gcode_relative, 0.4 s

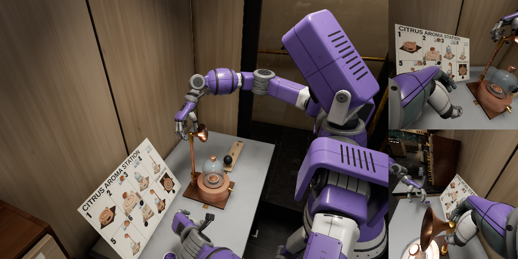R 529 -56 1166, -34 18 -92, 57 82 -5, 36, tips 16 21 124, 24 72 126, 6 72 126, -10 41 64. L 397 217 1013, -7 -71 -70, -100 9 0, 44, tips 15 -17 124, 24 -76 125, 6 -76 125, -10 -40 66. Base. Camera 139 681 1749, 37 -74 -55, -91 -41 -5

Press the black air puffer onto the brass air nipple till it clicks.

T1 G91 G1 X7.6 Y-15.7 Z23.5 A1.0 B0.7 C-2.2 S53.5
T1 M100 (thumb) -0.1 -9.6 0.0
T1 M100 (index) 0.0 9.7 0.0
T1 M100 (middle) 0.0 10.5 0.4
T2 G91 G1 X0.0 Y0.0 Z0.0 A0.0 B0.0 C0.0 S44.5
